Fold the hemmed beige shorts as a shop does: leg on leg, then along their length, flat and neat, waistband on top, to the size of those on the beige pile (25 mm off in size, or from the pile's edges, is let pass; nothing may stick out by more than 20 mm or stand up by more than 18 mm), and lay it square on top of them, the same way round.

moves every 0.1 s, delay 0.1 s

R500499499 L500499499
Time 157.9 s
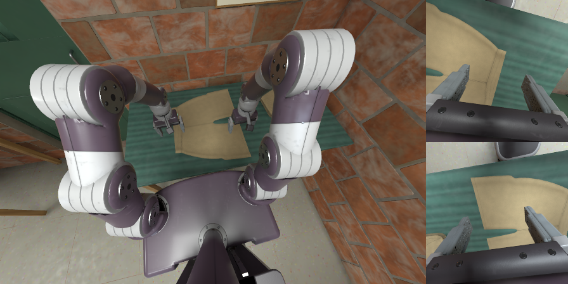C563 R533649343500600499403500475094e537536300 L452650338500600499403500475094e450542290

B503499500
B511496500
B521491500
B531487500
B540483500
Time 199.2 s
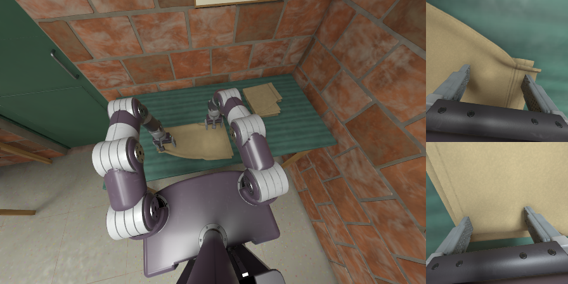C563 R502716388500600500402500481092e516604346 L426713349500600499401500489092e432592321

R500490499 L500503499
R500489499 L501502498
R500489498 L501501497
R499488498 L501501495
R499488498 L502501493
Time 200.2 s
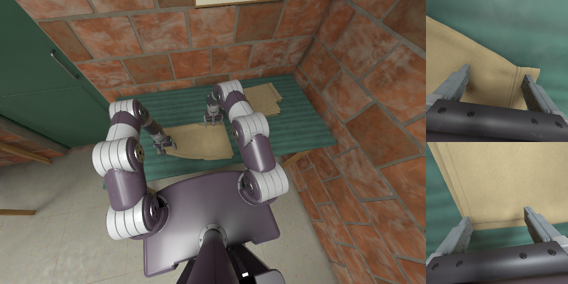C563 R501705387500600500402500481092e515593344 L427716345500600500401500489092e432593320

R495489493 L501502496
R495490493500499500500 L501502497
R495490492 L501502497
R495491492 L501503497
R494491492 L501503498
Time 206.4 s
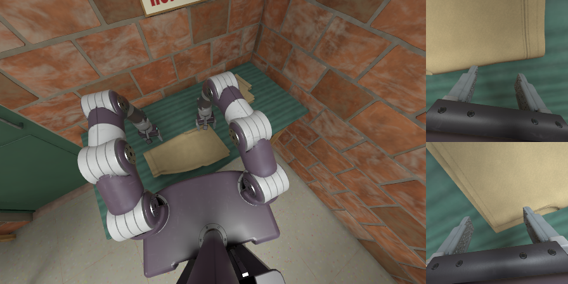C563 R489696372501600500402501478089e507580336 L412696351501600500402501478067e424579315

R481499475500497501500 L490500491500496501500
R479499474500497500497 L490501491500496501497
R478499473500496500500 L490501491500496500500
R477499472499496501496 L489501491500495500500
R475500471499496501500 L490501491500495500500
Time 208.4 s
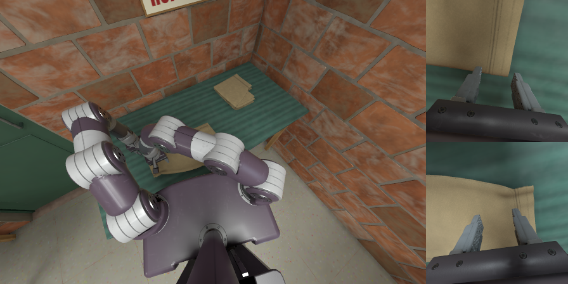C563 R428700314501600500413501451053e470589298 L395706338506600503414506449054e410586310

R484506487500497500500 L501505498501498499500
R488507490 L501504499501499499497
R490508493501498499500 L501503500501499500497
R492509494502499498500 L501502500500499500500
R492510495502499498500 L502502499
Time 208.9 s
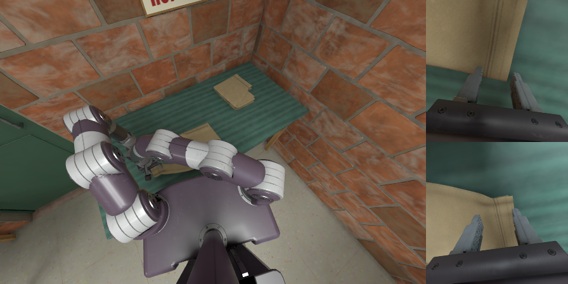C563 R419704307502600501415502447053e466597293 L395710337507600505416509446051e408589309

R495511495501500498500 L502502499
R496510497501500498500 L501501499
R498509498501499498500 L501501499
R499509499501499499500
R500508499501500499500
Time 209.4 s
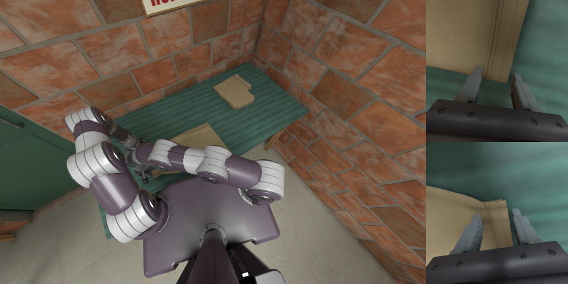C563 R416710306506600504416507446053e464607291 L395711337507600505416509446051e408591310

R500504500 L501499500
hold
hold
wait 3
R502499499
L502499499
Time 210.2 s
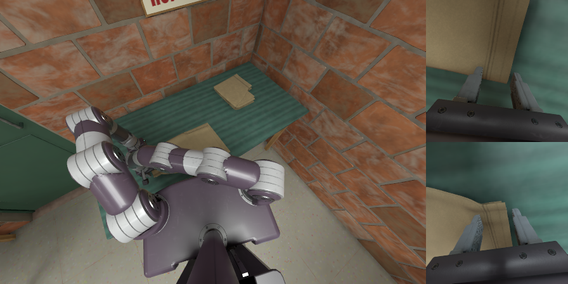C563 R415712306507600505416509446053e464611291 L395712337507600505416509446051e408591310

hold
hold
hold
R503503500 L500502500
R504507501 L500506499
R503509502 L500508499
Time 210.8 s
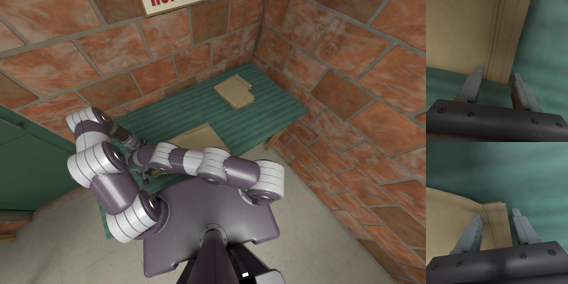C563 R416713306507600505416509446053e464611291 L395712337507600505416509446051e408591310

R502508501 L501509499
R502507500 L501508499
R502507500 L501507499
R501505500 L501505499
R501504499 L501504499
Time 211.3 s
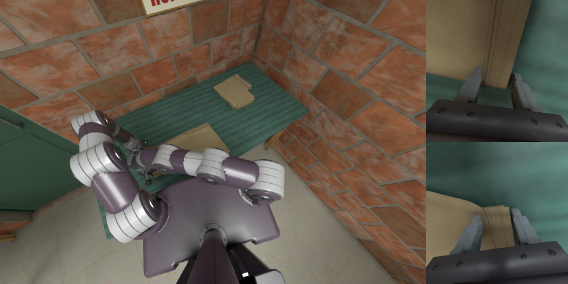C563 R416718307507600505416509446053e464616291 L395717337507600505416509446051e407596310

L501504499
hold
hold
hold
hold
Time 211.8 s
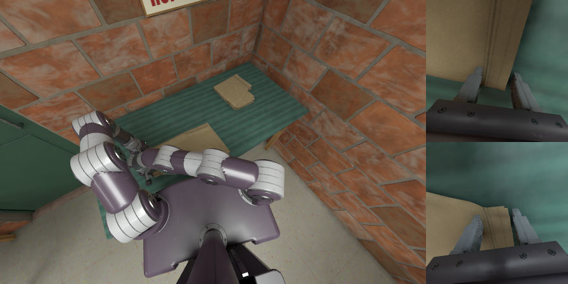C563 R416719307507600505416509446053e464617291 L395717337507600505416509446051e407596311

R502500500500500500495 L503501498500500500496
R503500501501500499500 L504500499
R504500501 L504500500500500499495
R504501501500500499495 L504500500
R504500501501500499500 L503500500500500499495
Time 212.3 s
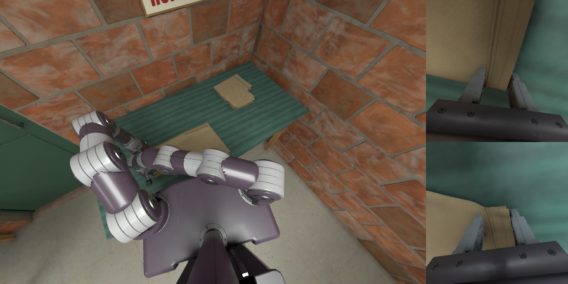C563 R417719307509599506416510446044e464617291 L396717338509599506417511446043e407596310

R504500501501500499495 L504500500500500499500
R504501501501500499500 L504500500501500499495
R504500501501500499495 L504500501501500499500
R505500502501500499500 L504500501500500499495
R505501501500500499495 L504500501500500499500
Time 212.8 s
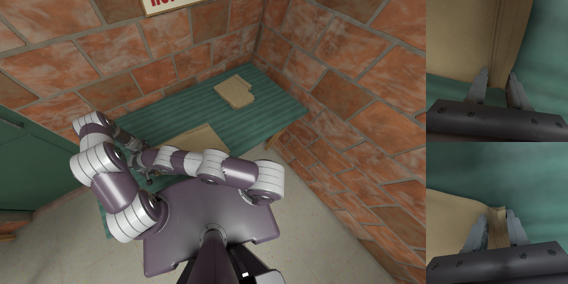C563 R418719308511599508417513446034e464617291 L397717338511599507417513446030e407596310

R504500501 L504500501500500499495
R504500501500500500495 L504500501
R505500501 L503500501500500500495
R504500501500500501495 L503499501500500501500
R504500501499500501500 L504499501500500502495
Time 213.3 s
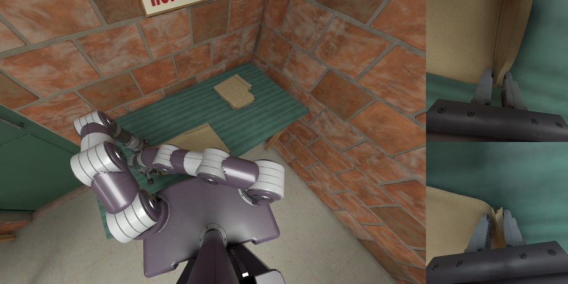C563 R420719309511599508417514446021e464616292 L398717339512599507417514446021e408597311

R505501501499500501495 L504500501
L503500500499500501495
R503501499499500501495 L502500500
L501501500499500501496
R502502499499500501496
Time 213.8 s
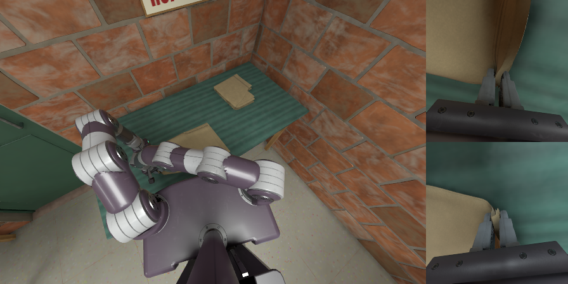C563 R420718310509599507417511446014e464614293 L399717340510599506417512446012e409596312

hold
R503502499499500500496
L501501500500500501497
hold
L501501500500500500497
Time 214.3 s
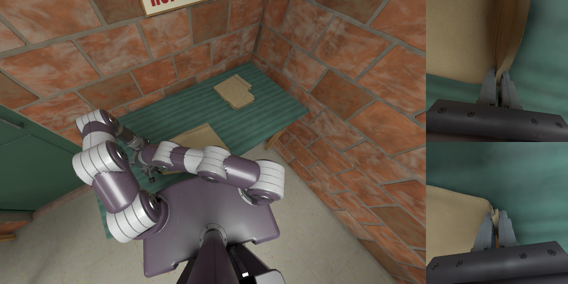C563 R420718310508599506416510446012e465613293 L399717340509599506416510446011e409596312

R503503499500500500497
R502503499500500500497
R503503499500500499497
R503502499500500499497
R503503498499500500497
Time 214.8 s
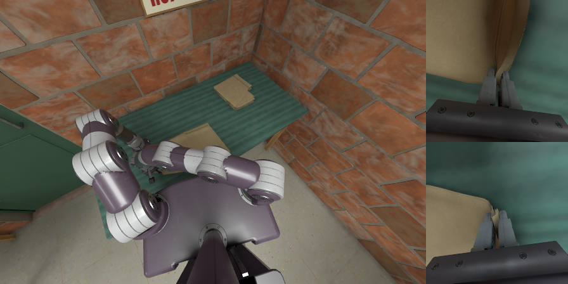C563 R420718310509599506416511446012e464613293 L399717340509599506416511446011e409596312

R502503498499500500497
hold
R503503499500500500497
hold
hold
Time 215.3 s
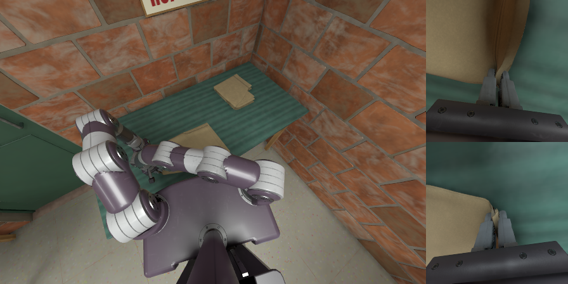C563 R420718310508599506416510446011e464613293 L399717340509599506416511446011e409596312

R504499499 L502497500499500501500
R505495499499500500500 L504493501
R506492500498500501500 L505490502499500501497
R507489502498500502497 L506488503499500502500
R508487503 L507487503499500502500
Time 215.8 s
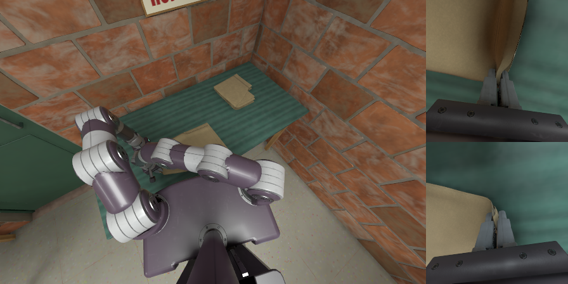C563 R422715310507600505416509446009e465609293 L400714340508600505416509446010e411593312

R509486503499500501500 L509486504499500502500
R509485504499500502500 L510485505499500502500
R510484506498500502500 L511484506499500502500
R513483507498500502500 L512483506499500502500
R514483507499500502500 L513482507499500503500
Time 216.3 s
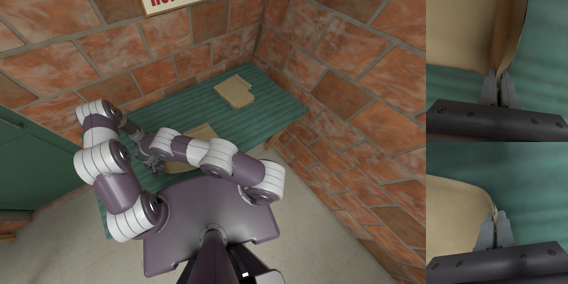C563 R426708313503600502416504446008e467598296 L405706343504600503416504446010e416587314

R514482507499500502500 L514482508498500503500
R515482507498500502500 L514482508498500502500
R515481508 L515482508
R515482509 L515482509
R516483508 L516482509
